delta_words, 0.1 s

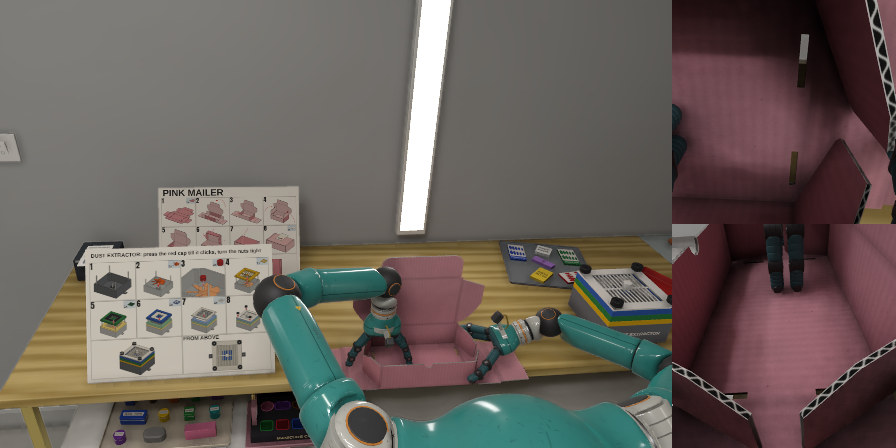R 338 918 1025, -92 39 -9, -9 1 100, 126, tips 0 -85 138, 12 79 141, -12 79 143. L 134 928 1010, 0 100 0, -99 0 -10, 126, tips 0 75 145, 12 -74 147, -12 -74 147. Base. Camera 944, 1 48 88, 100 -3 0

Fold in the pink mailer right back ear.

R left 1 down 3 tipaway 0t500510505i500495504m500486506 L left 1 down 11 near 1 tipnear 1 close 9t500491503i500504501m500505502 B500500500
